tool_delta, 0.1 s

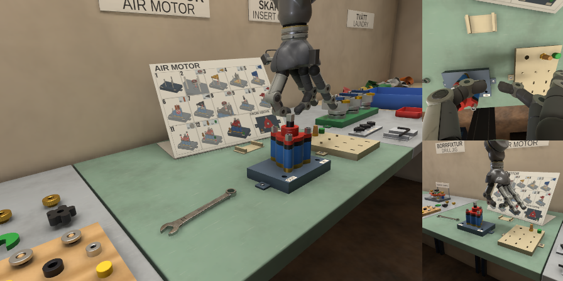R 197 133 637, 0 100 2, 85 -1 52, 21, tips 0 -23 158, 30 123 159, 0 21 160, -30 121 160. Base. Camera 250, -2 28 96, 100 7 0

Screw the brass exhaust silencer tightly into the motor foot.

R514548509498501467502t500499500i500502498m500501500r500504497 B500500500
